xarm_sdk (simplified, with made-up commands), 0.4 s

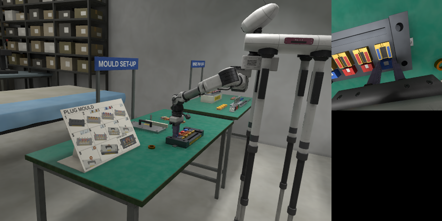R 584 213 49, 0 1 -100, 20 98 1, 29. Base. Camera 248 1603 523, 28 -94 -22, -95 -29 6
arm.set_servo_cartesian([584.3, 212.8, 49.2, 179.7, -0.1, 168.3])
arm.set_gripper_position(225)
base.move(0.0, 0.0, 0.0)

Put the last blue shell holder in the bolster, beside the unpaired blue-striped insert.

arm.set_servo_cartesian([584.3, 212.8, 40.2, 179.7, -0.1, 168.3])
arm.set_gripper_position(341)
base.move(0.0, 0.1, 0.0)
